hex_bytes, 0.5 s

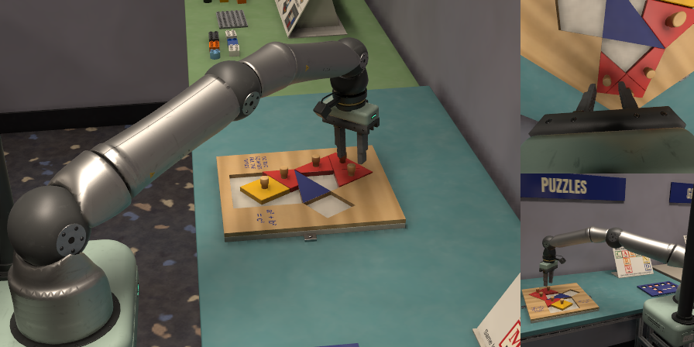R 163 852 1616, 5 100 6, -78 0 63, 40. Base. Camera 913, -2 48 88, 100 3 0

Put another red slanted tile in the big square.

81D7FA979800800800A22800800800
